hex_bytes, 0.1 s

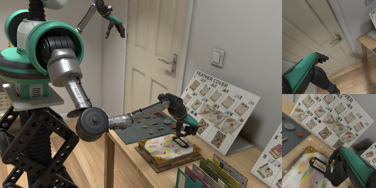R 228 582 957, -1 100 0, 87 1 49, 1, tips 18 35 106, 18 57 109, 7 45 63, -10 42 56, -22 42 51. L -141 268 1569, 0 100 0, -81 0 -58, 96, tips 15 12 123, 21 -106 124, 4 -106 125, -13 -107 122, -28 -104 102. Base. Camera 651, 2 38 93, 100 -7 0

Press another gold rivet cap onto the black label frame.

805803834800800800FFF800800800800800800800800800800800800800800800800800800800800800000800800800800800800800800800800800800800800800800800800
